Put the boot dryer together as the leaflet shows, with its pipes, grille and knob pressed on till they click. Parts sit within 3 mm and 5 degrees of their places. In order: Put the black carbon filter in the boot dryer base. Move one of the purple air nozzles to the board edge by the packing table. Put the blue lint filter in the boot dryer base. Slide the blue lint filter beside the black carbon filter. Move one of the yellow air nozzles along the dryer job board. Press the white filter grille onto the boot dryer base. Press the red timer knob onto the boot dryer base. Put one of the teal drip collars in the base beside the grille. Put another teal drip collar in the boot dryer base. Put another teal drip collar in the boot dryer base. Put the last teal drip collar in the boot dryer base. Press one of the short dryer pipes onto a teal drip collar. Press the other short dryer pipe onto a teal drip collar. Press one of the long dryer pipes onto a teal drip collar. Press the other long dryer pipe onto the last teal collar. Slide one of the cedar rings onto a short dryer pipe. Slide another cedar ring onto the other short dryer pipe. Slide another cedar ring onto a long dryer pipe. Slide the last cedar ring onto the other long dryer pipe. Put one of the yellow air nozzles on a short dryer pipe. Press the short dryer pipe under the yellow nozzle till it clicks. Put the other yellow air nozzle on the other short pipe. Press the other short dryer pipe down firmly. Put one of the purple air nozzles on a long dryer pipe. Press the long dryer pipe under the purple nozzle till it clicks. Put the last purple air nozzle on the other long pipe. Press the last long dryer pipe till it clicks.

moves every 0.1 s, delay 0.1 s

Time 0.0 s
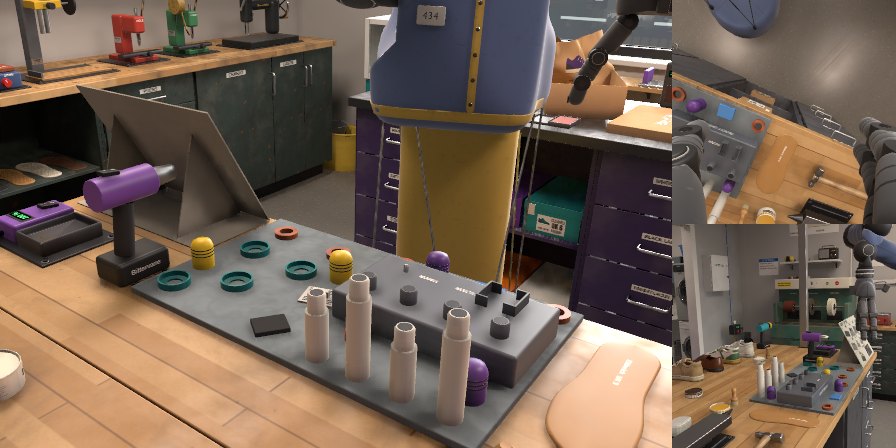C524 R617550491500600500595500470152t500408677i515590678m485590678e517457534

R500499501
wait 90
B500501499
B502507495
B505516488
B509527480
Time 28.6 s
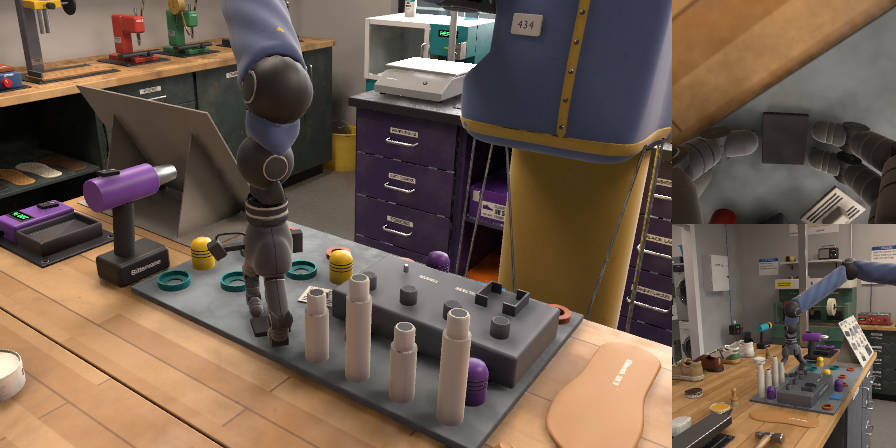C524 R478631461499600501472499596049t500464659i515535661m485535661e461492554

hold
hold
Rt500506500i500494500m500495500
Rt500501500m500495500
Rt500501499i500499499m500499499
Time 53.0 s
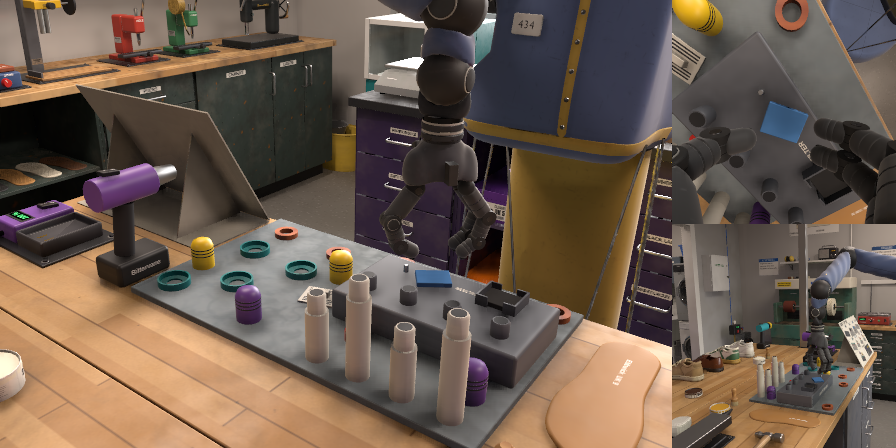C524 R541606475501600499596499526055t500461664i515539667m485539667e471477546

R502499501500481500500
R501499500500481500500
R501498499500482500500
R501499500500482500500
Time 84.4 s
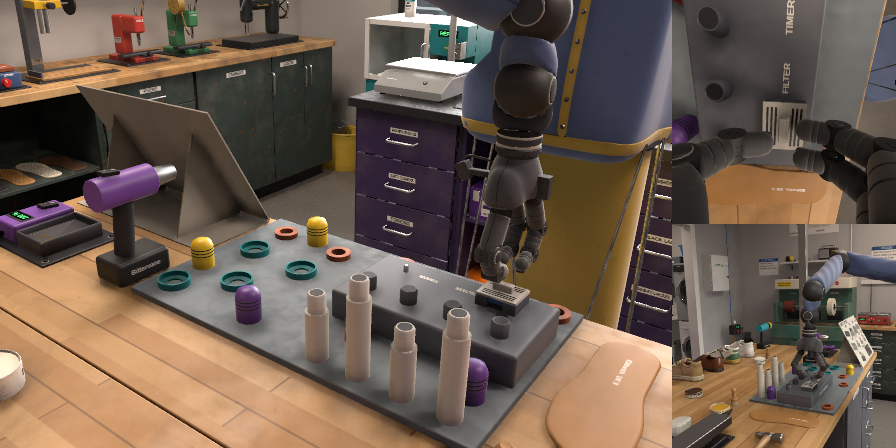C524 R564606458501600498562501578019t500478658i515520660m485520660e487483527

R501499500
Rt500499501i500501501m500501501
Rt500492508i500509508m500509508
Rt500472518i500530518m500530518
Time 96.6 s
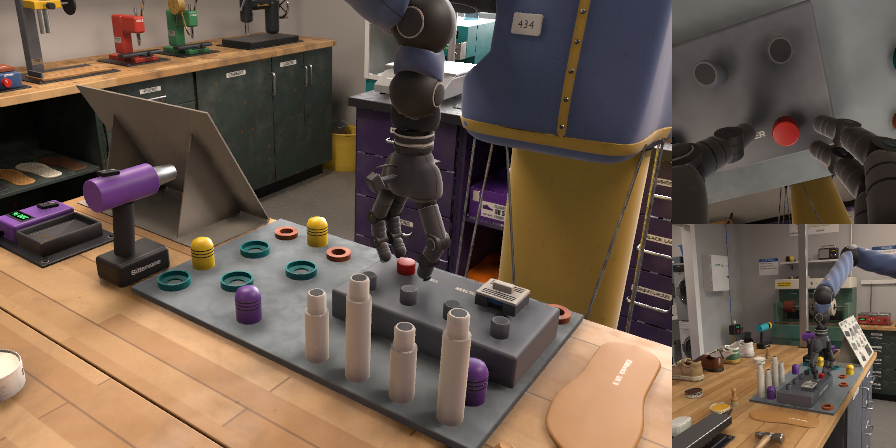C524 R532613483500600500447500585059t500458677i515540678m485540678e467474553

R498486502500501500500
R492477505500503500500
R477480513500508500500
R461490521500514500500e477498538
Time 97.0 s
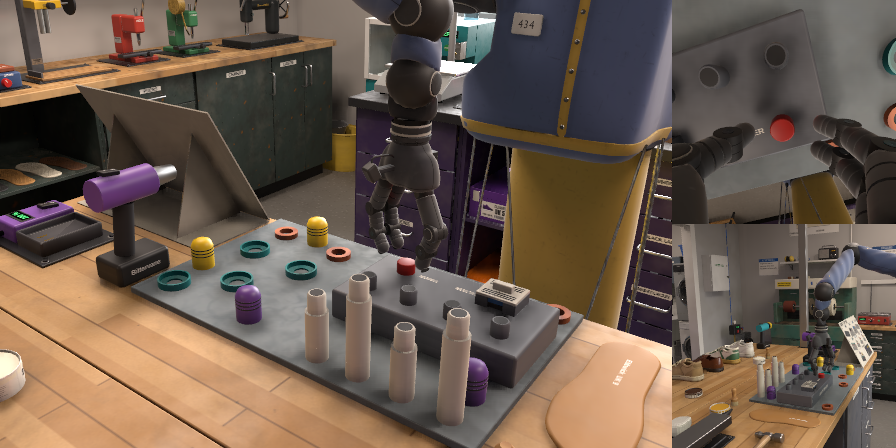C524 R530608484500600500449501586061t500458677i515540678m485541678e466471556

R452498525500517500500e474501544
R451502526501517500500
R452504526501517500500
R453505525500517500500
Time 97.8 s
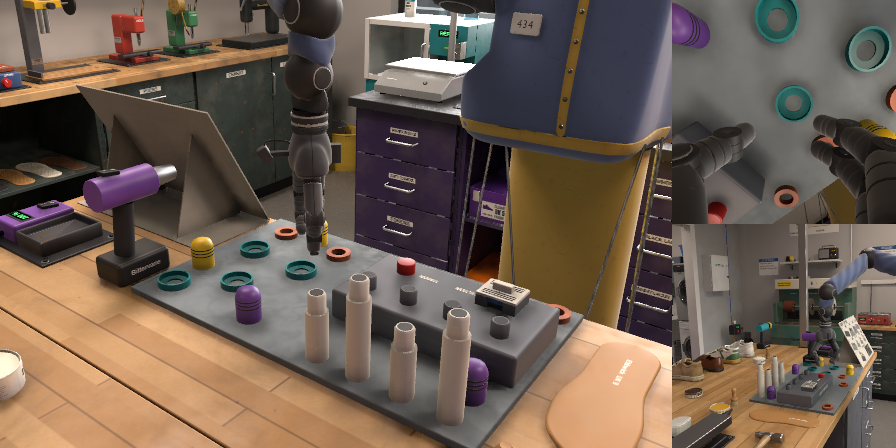C524 R491612504501600500493501600061t500458677i515540678m485541678e448477591

R499515501
hold
hold
R501498501
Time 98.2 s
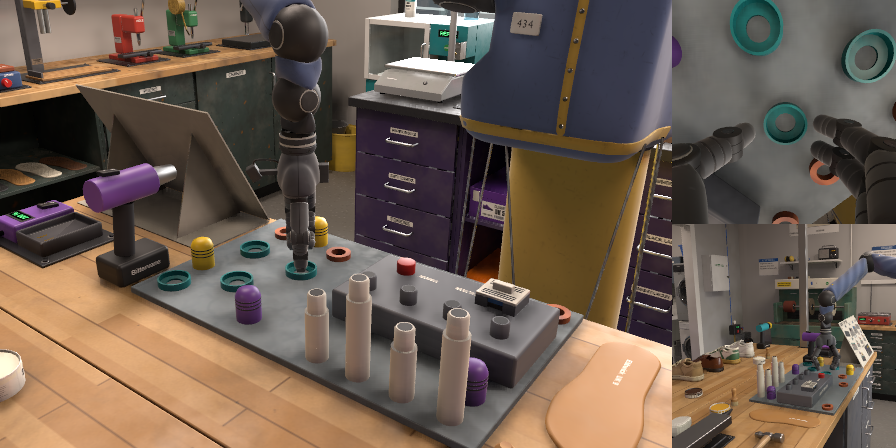C524 R488619505501600500496500600061t500458677i515540678m485541678e446481591

hold
hold
R501507500
R502515500
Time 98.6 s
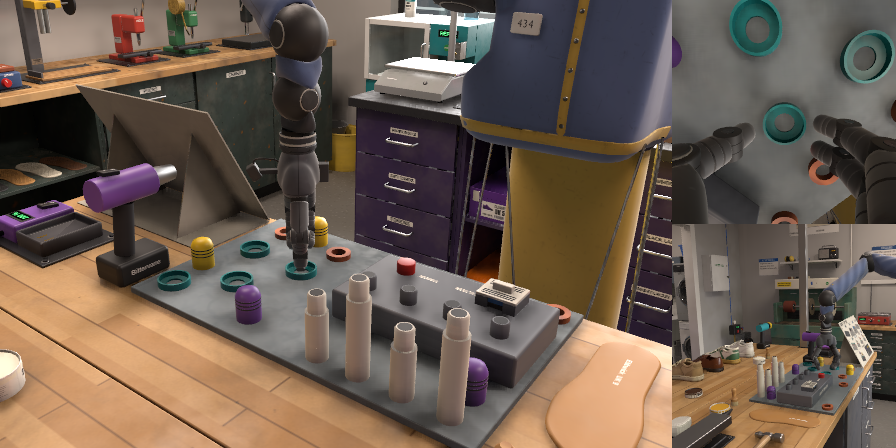C524 R488619506500600500496501600061t500458677i515540678m485541678e446481591

R502516500
R501512500
R501506501
hold
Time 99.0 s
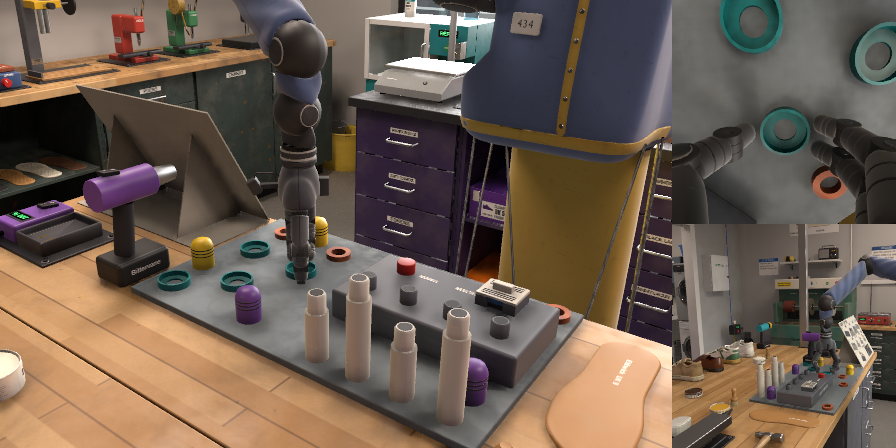C524 R488626506500600500496500600061t500458677i515540678m485541678e446485589

Ri500501500
R502499500500500500500
Rt500504500i500496500m500496500
Rt500505500i500495500m500495500
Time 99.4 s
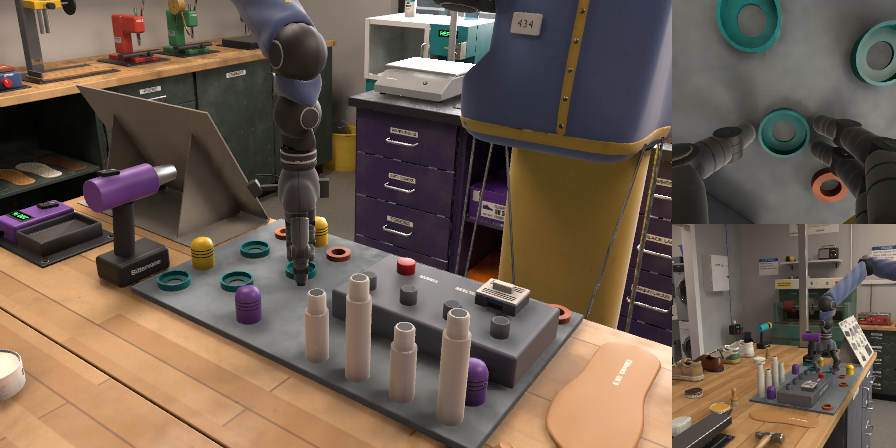C524 R488626506500600500496500600061t500458677i515540678m485541678e446486589

R501499500t500505500
Rt500505500i500495500m500495500
Rt500505500i500495500m500495500
Rt500501500i500499500m500500501
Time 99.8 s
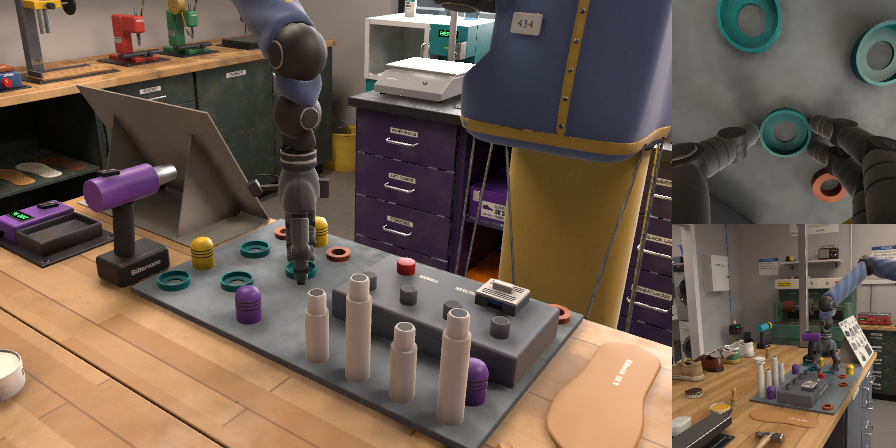C524 R488626506500600500496500600050t500463677i515536678m485535678e446486589

Rt500504499i500498500m500499500
Rt500507498i500496499m500496499
Rt500509497i500494498m500494498
Ri500493498
Rt500509498i500492498m500493498
Rm500493499
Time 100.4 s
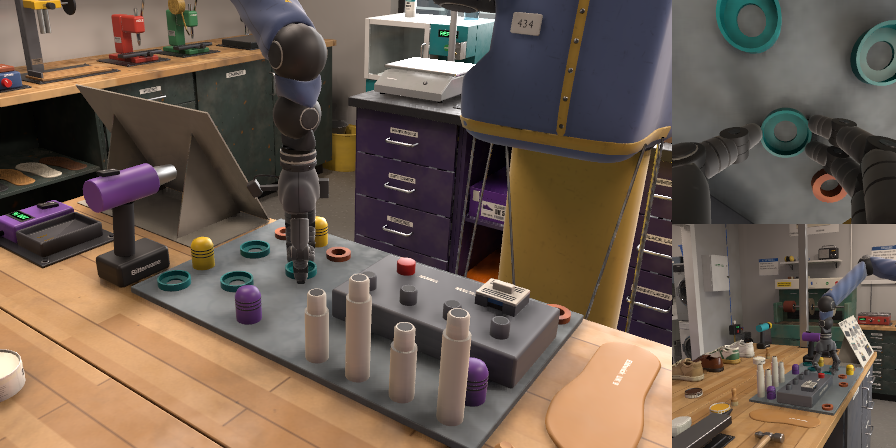C524 R488626506500600500496500600047t500465676i515535678m485535678e446486589

Ri500493499
R502496500
R502485499
R503472498
R509460492e506477500
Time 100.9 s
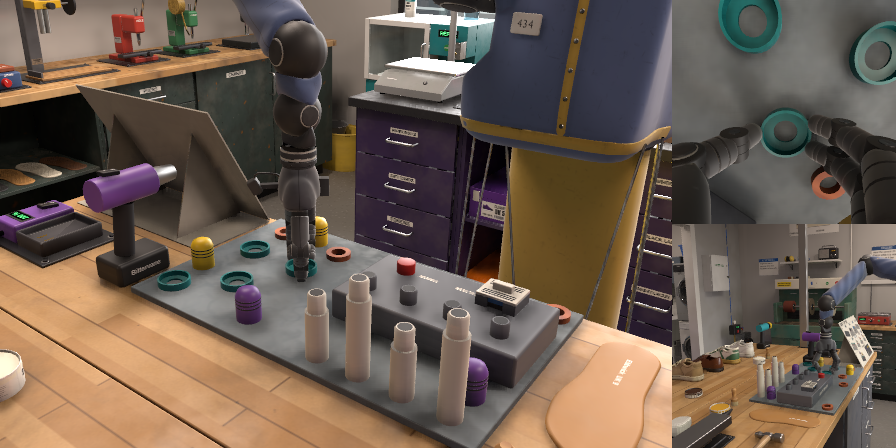C524 R488624505500600500496500600047t500465676i515535678m485534678e446484590

R517455484e511473490
R528462473e515478476
R535475466
R538485461
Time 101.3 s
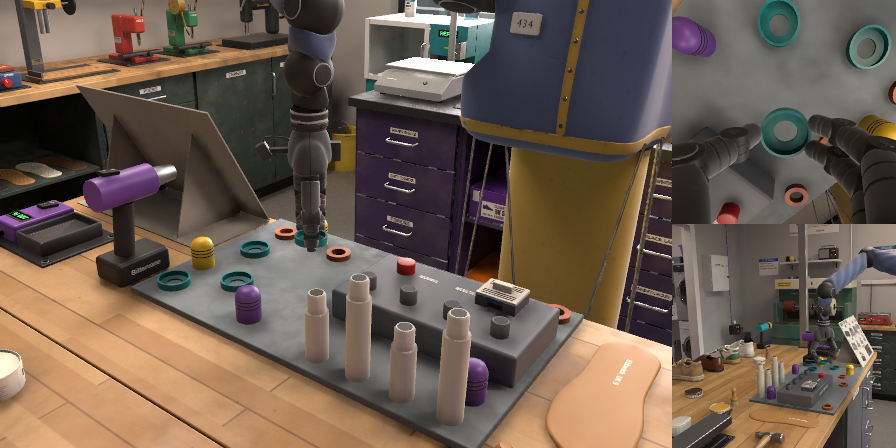C524 R495607499500600499496501600047t500465676i515535678m485534678e450474586

R539492460
R540495460e524498454
R541495460
R541494461
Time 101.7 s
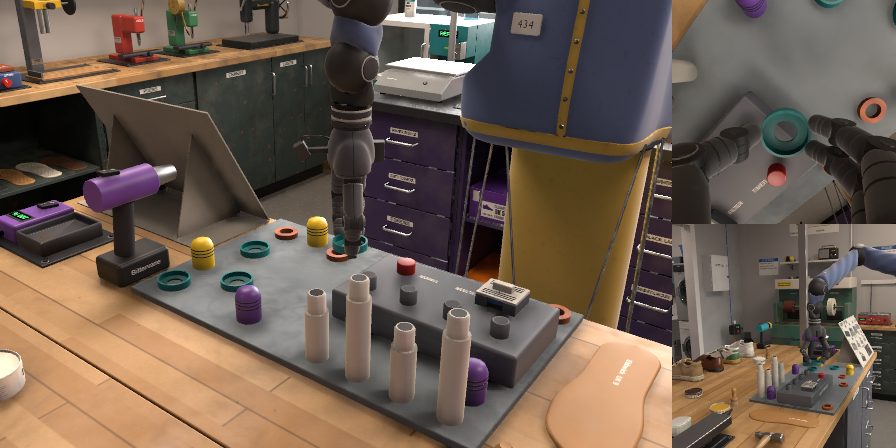C524 R511603482500600500496500600047t500465676i515535678m485534678e460471566

R540494462
R540494460
R539495460e532503460
R540496461e534503461
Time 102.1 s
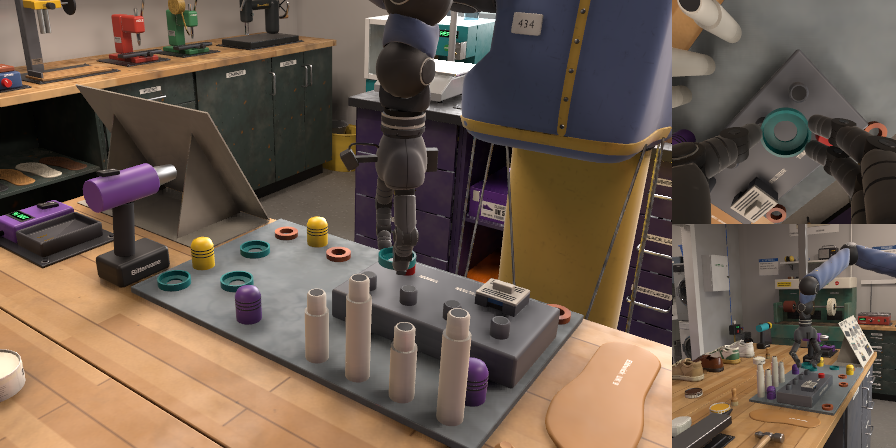C524 R528601464500600500496500600047t500465676i515535678m485534678e472472547

R538499463e532506464
R527509475
R515517487
R505513496
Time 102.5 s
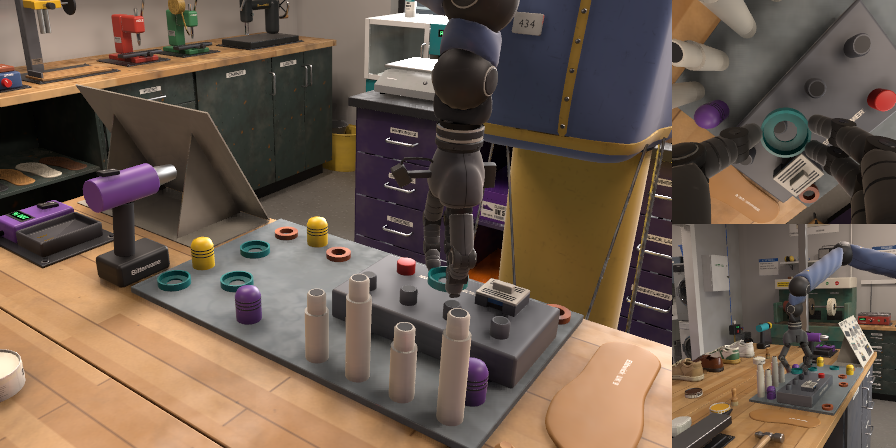C524 R543602449500600501496499600047t500465676i515535678m485534678e486474532

hold
R501498500
hold
hold
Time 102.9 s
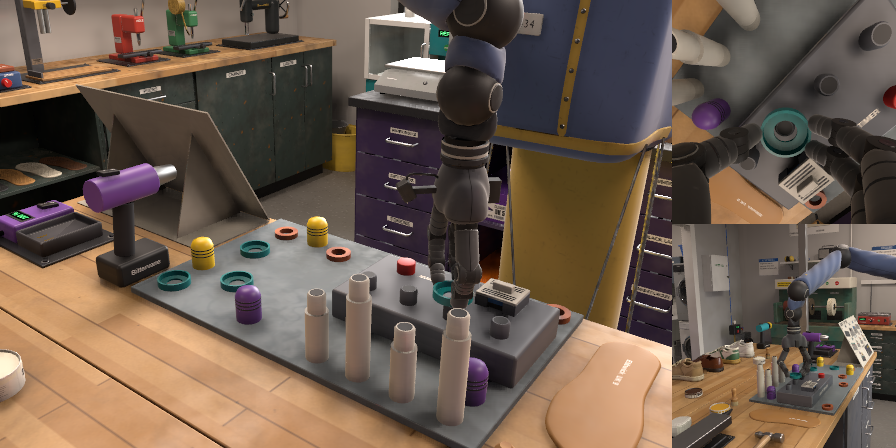C524 R544606448501600500496500600047t500465676i515535678m485534678e486477530

hold
R501502500
R501506500
R502507501
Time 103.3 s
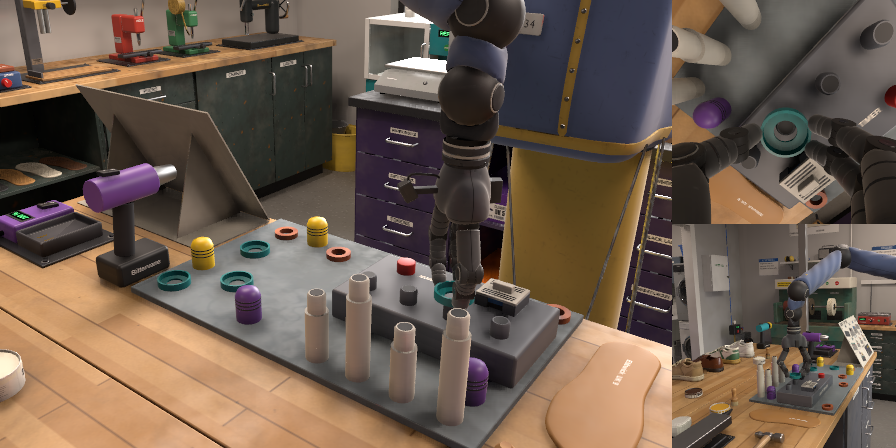C524 R544606447500600500496500600047t500465676i515535678m485534678e486477530

R502508501
R502510500
R502511500
R501510500
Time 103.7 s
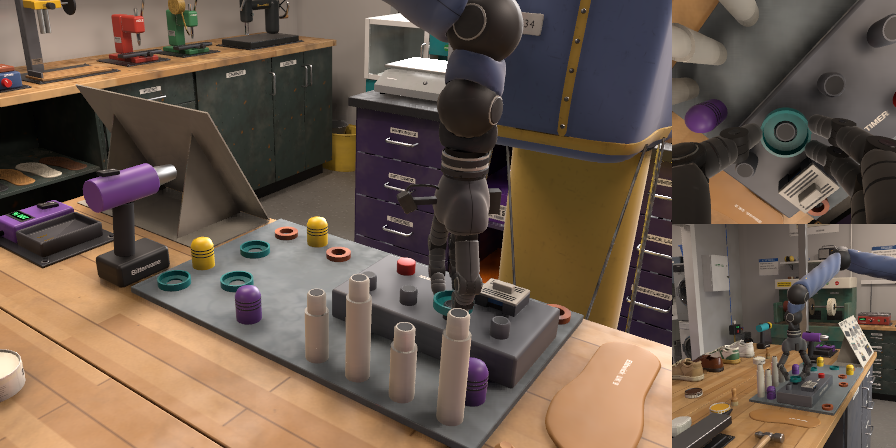C524 R544610448500600500496500600047t500465676i515535678m485534678e486480529

R501506500
hold
R502499501
hold
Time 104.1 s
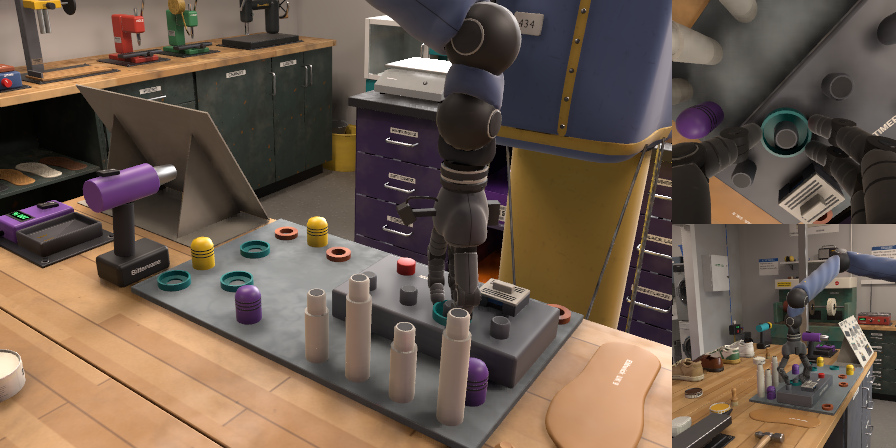C524 R544614447501600500496500600047t500465676i515535678m485534678e486482528

hold
R501491500
R501483500
R501479500
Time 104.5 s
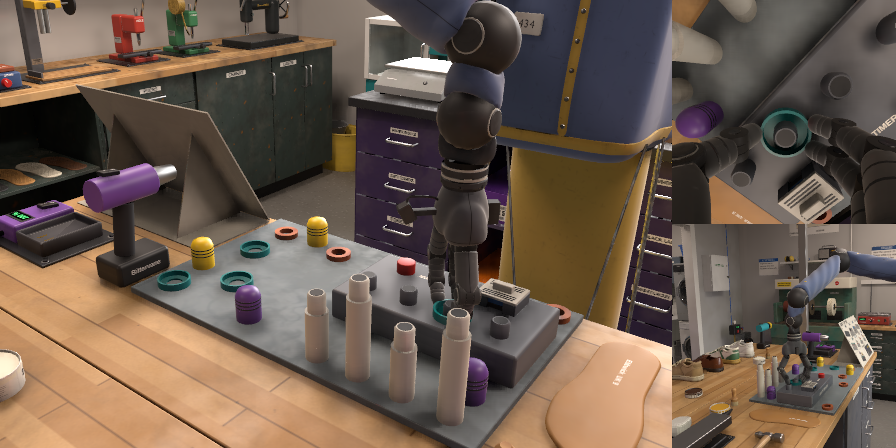C524 R544612448501600500496500600047t500465676i515535678m485534678e486481529

R502482500
R502489500
hold
hold
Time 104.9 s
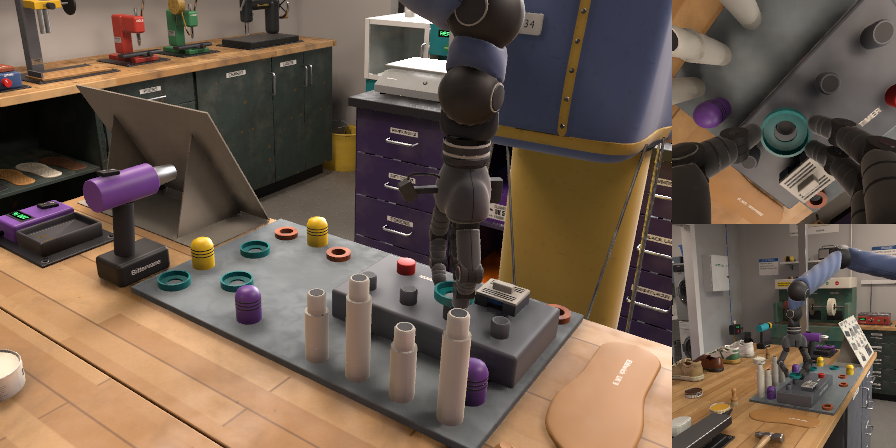C524 R544606448500600500496500600047t500465676i515535678m485534678e486477530

R501502500500500501500
R501505501e503502497
R502507501
R502507501
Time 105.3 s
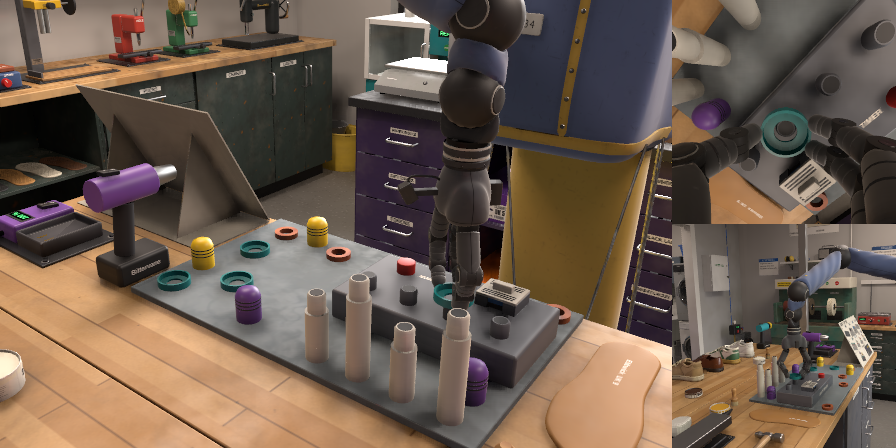C524 R544607448500600500496500600047t500465676i515535678m485534678e487477529

R501510500
R501512500
R501510500
R501506500
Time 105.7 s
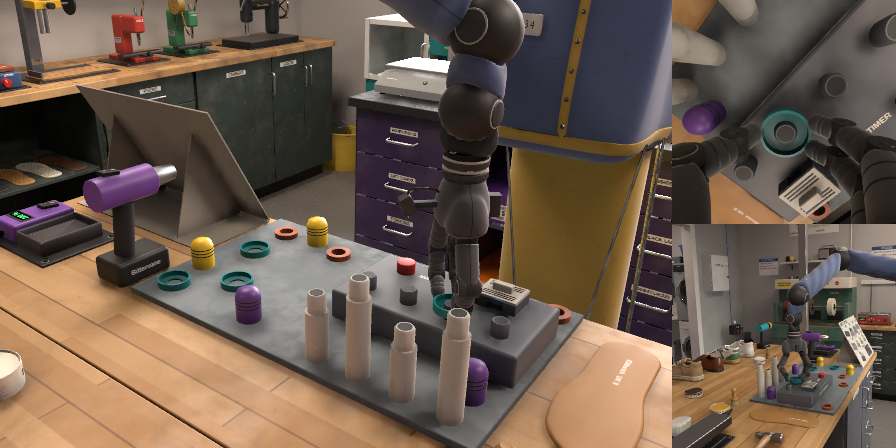C524 R544611448500600500496500600047t500465676i515535678m485534678e487480528

hold
R502499501
hold
hold
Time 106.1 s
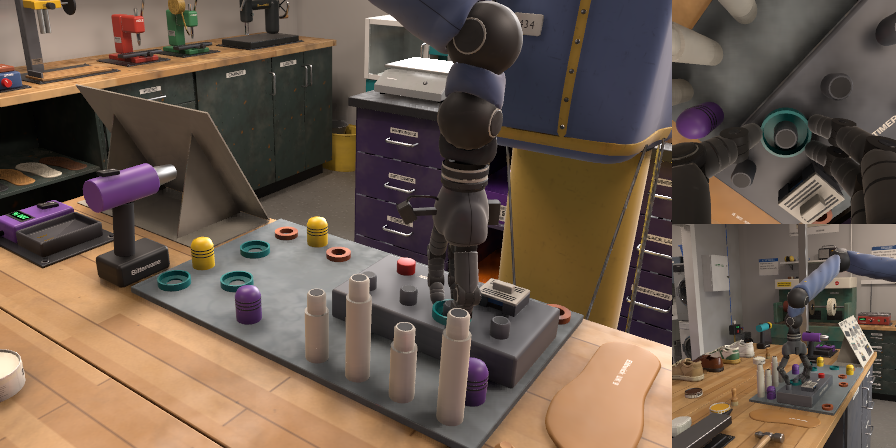C524 R544613448500600500496500600047t500465676i515535678m485534678e487481528

R501499500t500506499i500495499m500494499
Rt500502500i500498500m500498500
Rt500499500i500501500m500501500
Rt500498500i500502500m500502500
Rt500497500i500504500m500504500
Rt500496500i500504500m500505500
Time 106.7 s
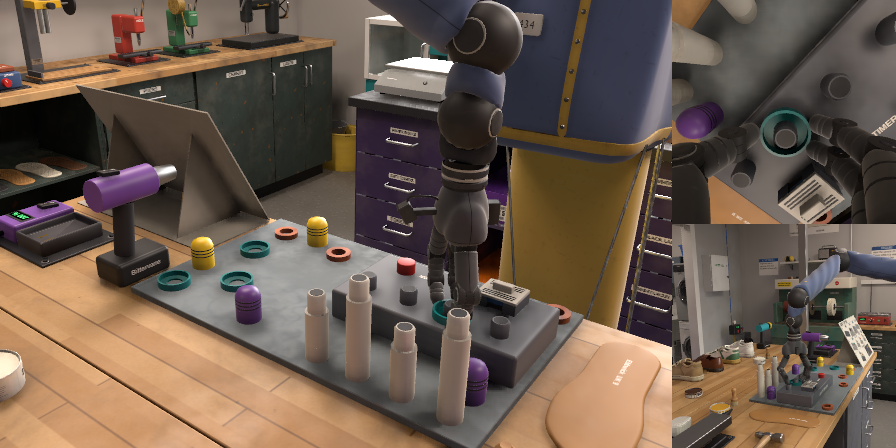C524 R544613448500600500496500600051t500463677i515536678m485536678e487481528

Rt500496500i500504500
Rt500497500
Rt500498500
hold
R502497500
R501486501
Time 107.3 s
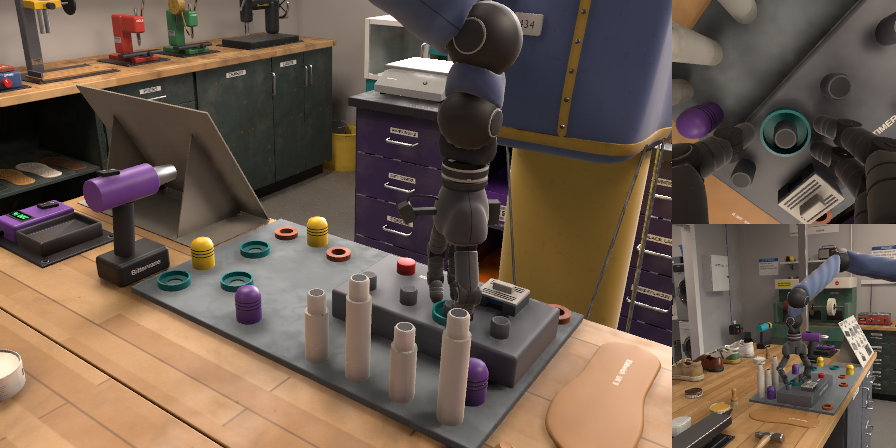C524 R544613448500600500496500600060t500458676i515540678m485540678e487481528

R498473502500501500500
R486467509500504500500
R472470517501507500500
R461484524501509500500e474491530
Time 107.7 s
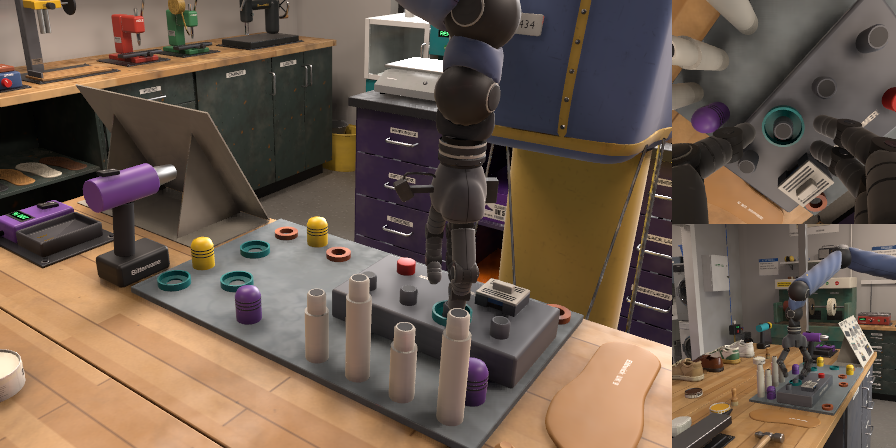C524 R541604449500600500499500600060t500458676i515540678m485540678e484476532

R455499526500511500500e470500532
R453507527500512500500e469507533
R453508528501512500500e470509533
R455508528501511500500e472510533
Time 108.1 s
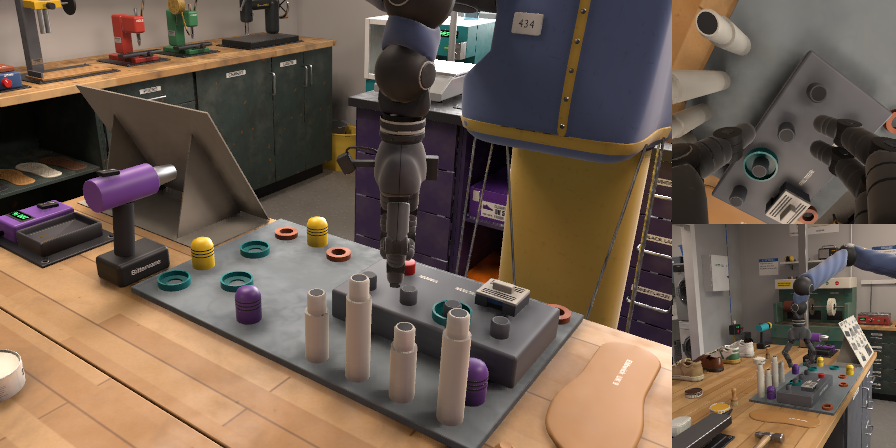C524 R522602460500600499514500599060t500458676i515540678m485540678e471474547

R455507527500511501500e474508534
R454508528500512501500e475509535
R453507528500512500500e477509535
R453507527500512500500
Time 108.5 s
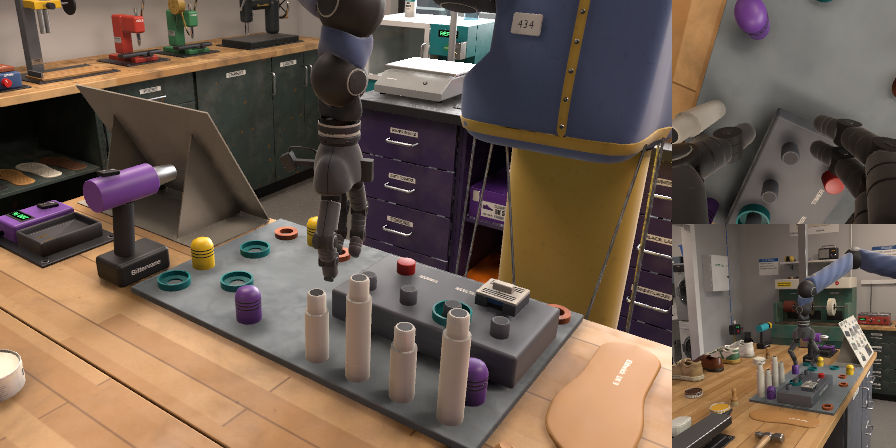C524 R501606472500600500532500595060t500458676i515540678m485540678e459477563

R454507527501511500500
R453507528501511500500
R454508528500512501500e483510535
R455510527500512501500e486509532
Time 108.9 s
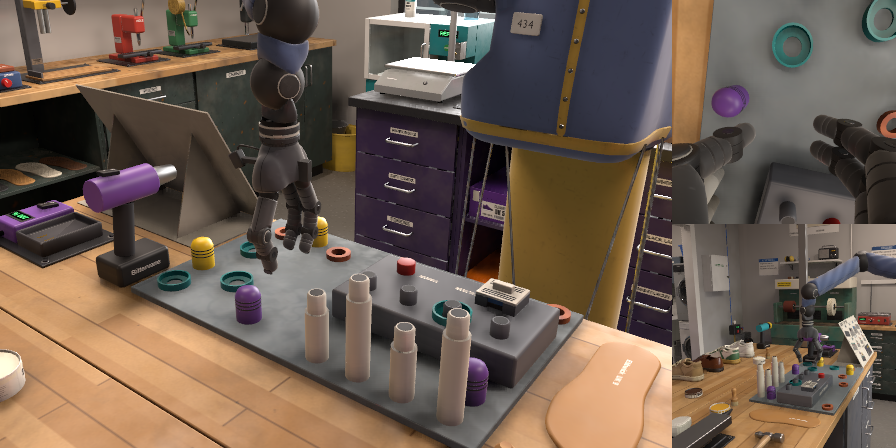C524 R483609483501600500546499589060t500458676i515540678m485540678e450481580

R458511525500510501500e488510528
R471516518500507501500
R486520510500504500500
R497514503
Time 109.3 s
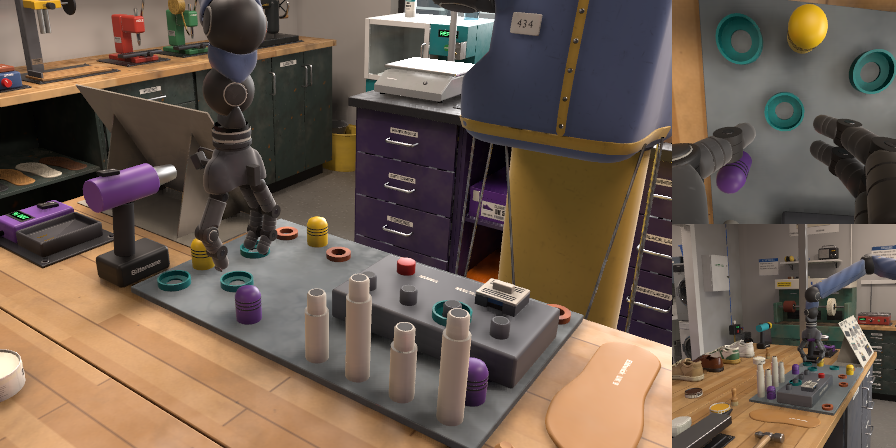C524 R462615494501600500560500580060t500458676i515540678m485540678e445485592

R500503500
R502498500500500501500
hold
R502500500
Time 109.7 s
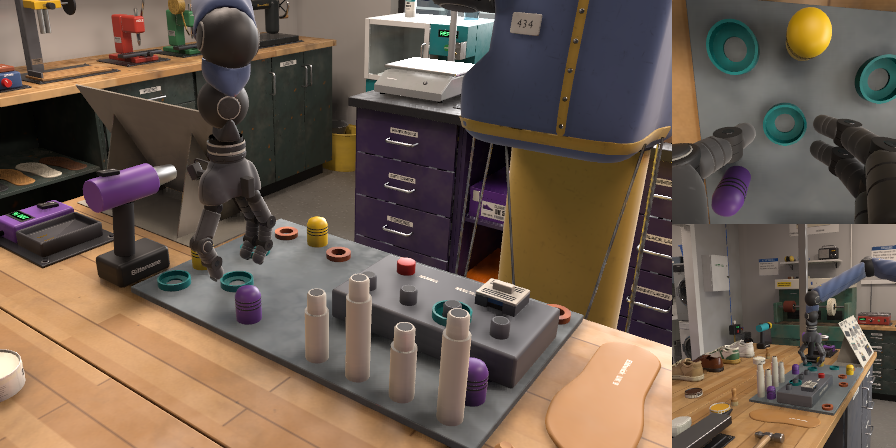C524 R461619495501600500561500579060t500458676i515540678m485540678e444487593

R501507500
R501513500500500501500
R501515500
R502511500
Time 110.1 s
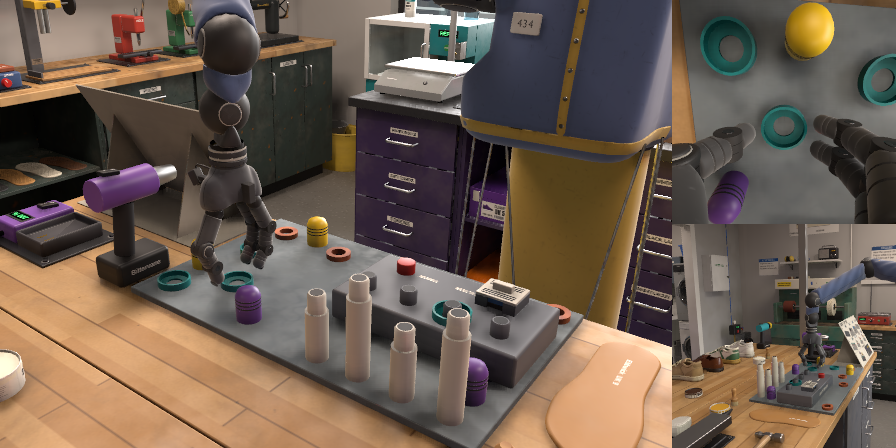C524 R461622495500600500561500579060t500458676i515540678m485540678e444489592

R502505500
hold
hold
Rt500504500i500496500m500496500
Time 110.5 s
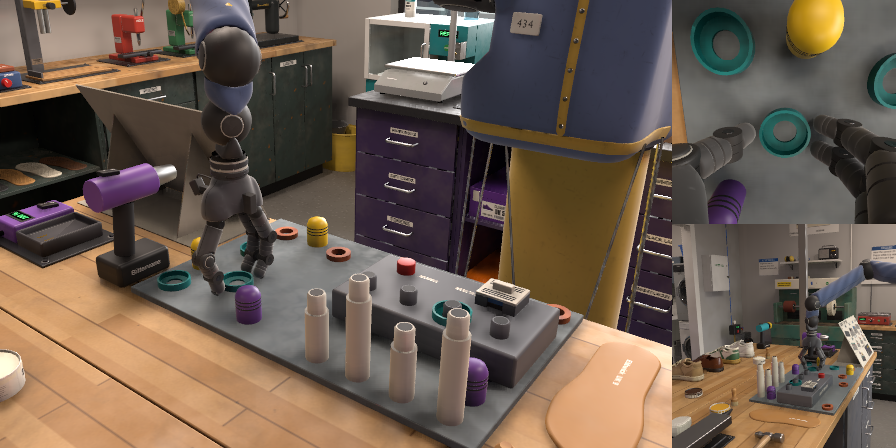C524 R461626495500600500561500579060t500458676i515540678m485541678e444491591

Rt500505500i500495500m500495500
Rt500505500m500495500
Rt500505500i500495500m500495500
Rt500505500i500495500m500495500
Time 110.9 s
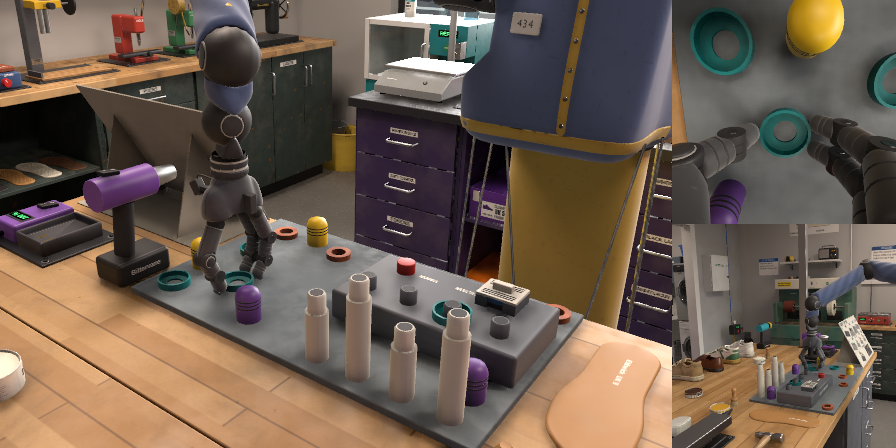C524 R461626495500600500561500579052t500462677i515536678m485537678e444491591

Rt500502500i500499500m500499500
Rt500504499i500497499m500497499
Rt500508498i500495499m500494499
Ri500494499
Rt500509498i500493499m500493499
Ri500492499
Rt500509498m500493499
hold
R502497500
R502487500
R503473499e502486503
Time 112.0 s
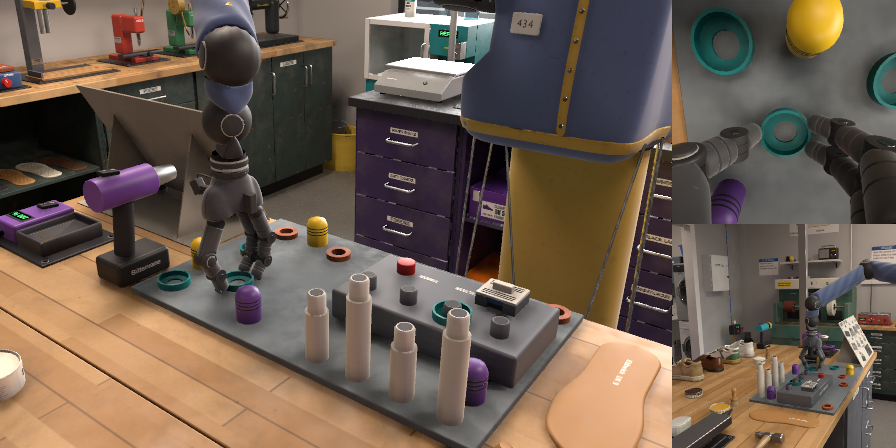C524 R461625495500600500561500579047t500465676i515534678m485534678e444491591

R510460495500502500500e504479501
R520455489500504500500e507478494
R531462482500507500500e510483482
R539475477501509500500
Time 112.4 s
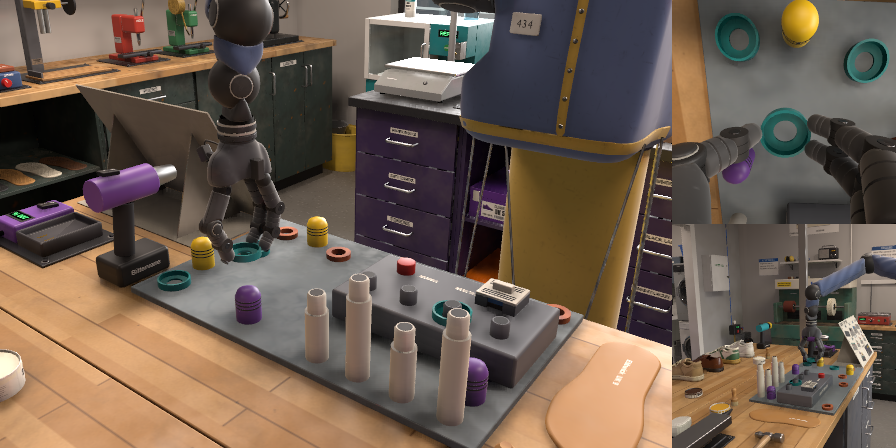C524 R467609492500600499565501576047t500465676i515534678m485534678e446483592

R545485473501510500500
R548492472500511500500
R548495473500511500500e515502464
R547496473500511500500e517501463
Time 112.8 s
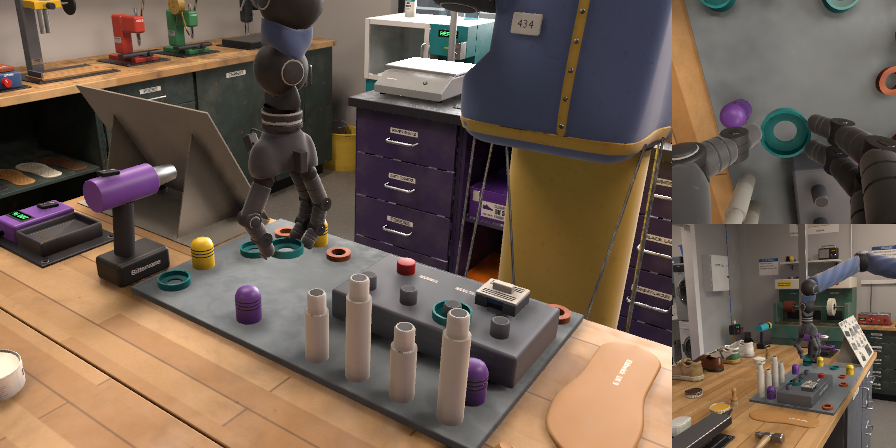C524 R486604480499600500576501565047t500465676i515534678m485534678e451480578

R548496472500511500500e519504461
R548496472500510500500e519507462
R549495472500510499500e521505463
R547495473500511500500
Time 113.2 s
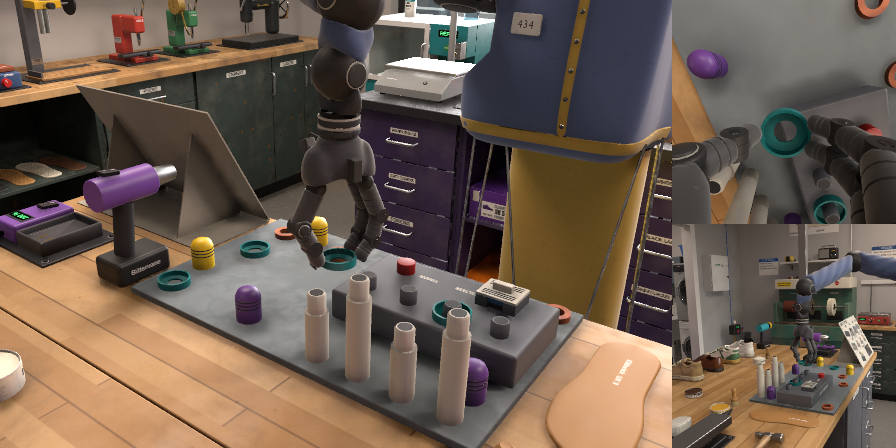C524 R506603468499600500585500552047t500465676i515534678m485534678e459481561

R547496473500511500500e527497463
R548496473499510500500e532488463
R549495472499510500500e532494464
R549495472499511500500e531503465
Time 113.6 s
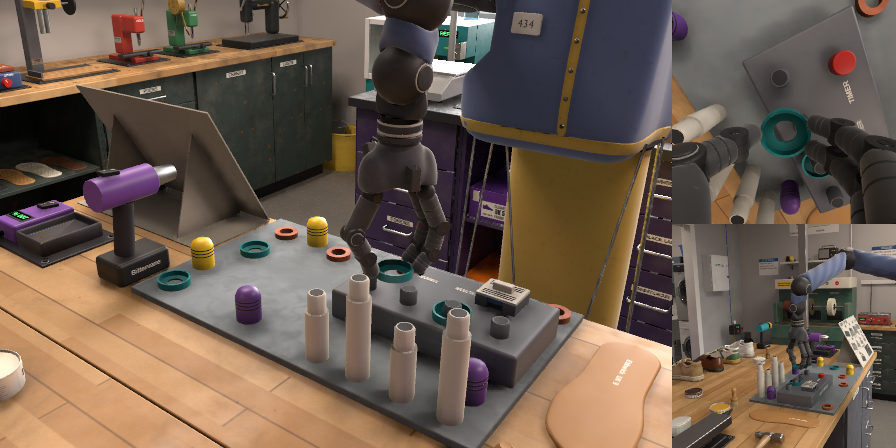C524 R526601456499600500593500537047t500465676i515534678m485534678e472478545

R547496473500511499500e530507467
R547496472500511499500
R547498473499511500500e535506467
R545501475499510500500e539495470
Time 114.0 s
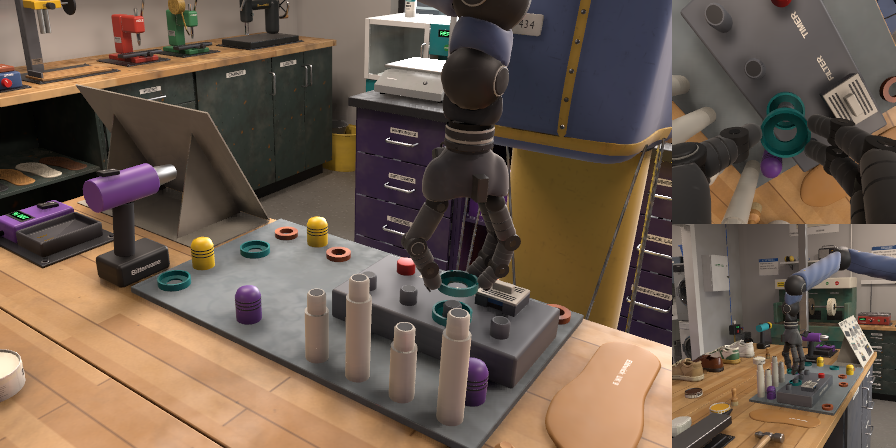C524 R544600445500600501597500523047t500465676i515534678m485534678e486479530

R532509483499506500500e530497478
R517516492499503500500
R505512497
R500504500
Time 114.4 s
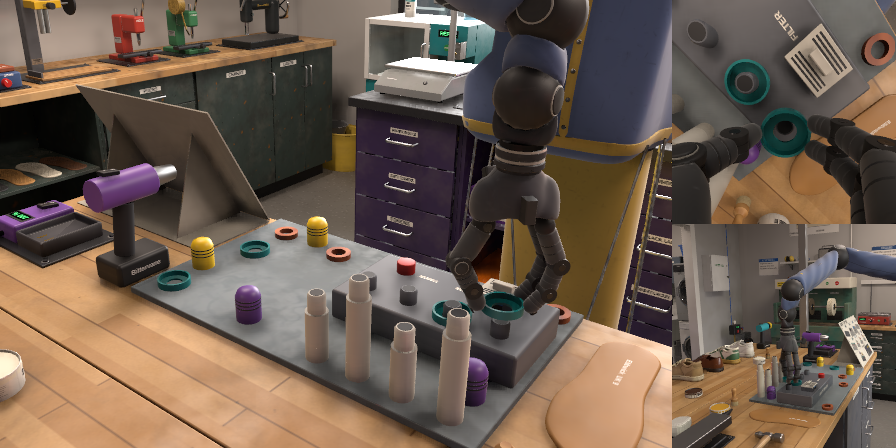C524 R558605437500600500599500513047t500465676i515534678m485534678e498479520

R500499501500500500500
hold
hold
R503502500
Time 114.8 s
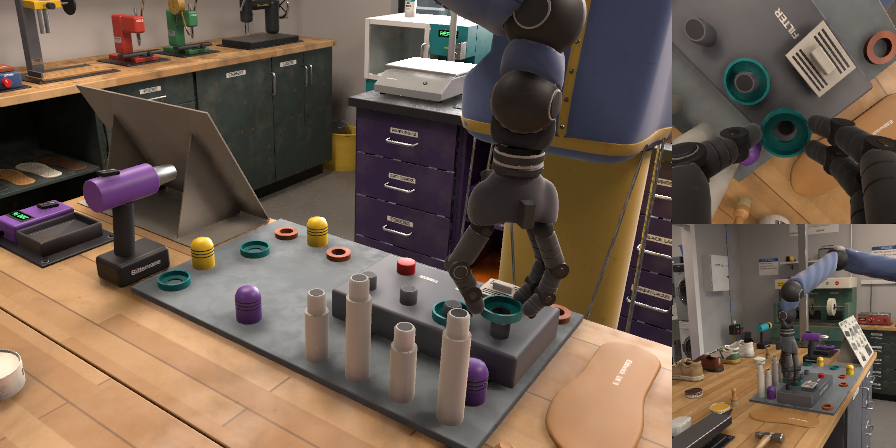C524 R558605437500600500599500513047t500465676i515534678m485534678e498480519

R502506500
R501508500
R501508500500500501500
R502509501
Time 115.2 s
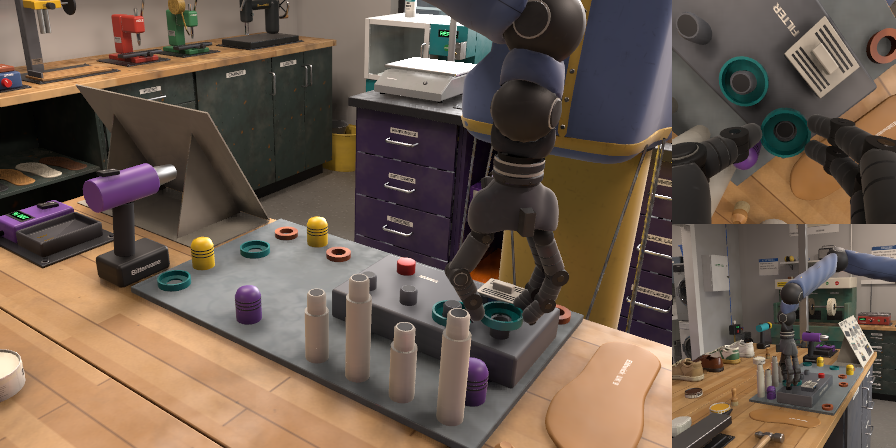C524 R558608437500600500599500513047t500465676i515534678m485534678e498482519

R502511501
R501510501
R501507500
hold
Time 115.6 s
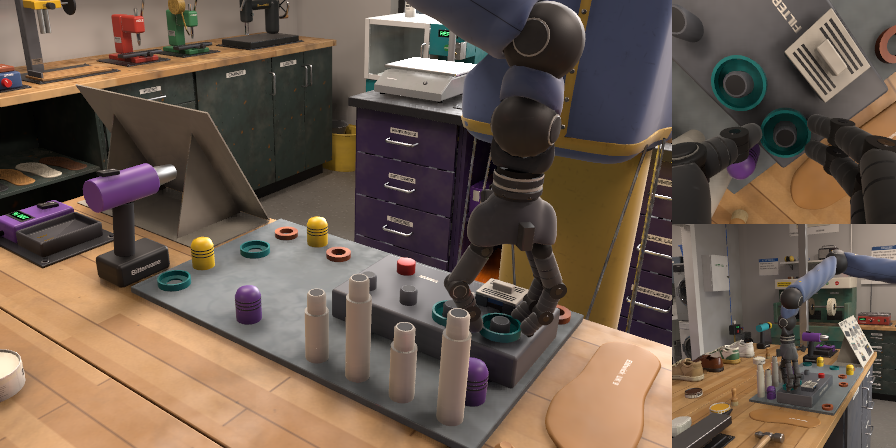C524 R558613437499600501599501513047t500465676i515534678m485534678e499485518

hold
hold
Rt500505499i500496499m500497499
Rt500500501i500499500m500499500
Rt500498500i500502500m500502500
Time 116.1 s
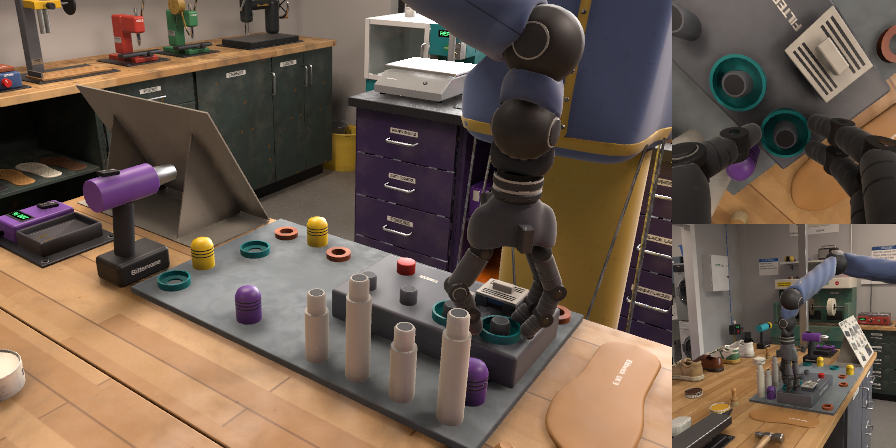C524 R558613437499600500599501513048t500464677i515534678m485535678e499485518

Rt500497500i500503500m500503500
Rt500497499i500504500m500504500
R502499501t500495500i500506500m500505500
Ri500504500
